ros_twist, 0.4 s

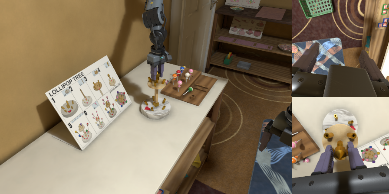R 362 -367 221, 0 0 -100, 100 -3 0, 34. L 534 285 308, 0 0 -100, 0 -100 0, 94. Base. Camera 1113 354 814, -56 -60 -57, -73 68 1

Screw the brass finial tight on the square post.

right_twist: {linear: {x: -0.001, y: 0.000, z: -0.001}, angular: {x: 0.00, y: 0.00, z: 0.41}}
right_gripper: {position: 0.000}
left_twist: {linear: {x: 0.000, y: 0.000, z: 0.000}, angular: {x: 0.00, y: 0.00, z: 0.00}}
left_gripper: {position: 0.094}
cmd_vel: {linear: {x: 0.000, y: 0.000}, angular: {z: 0.000}}
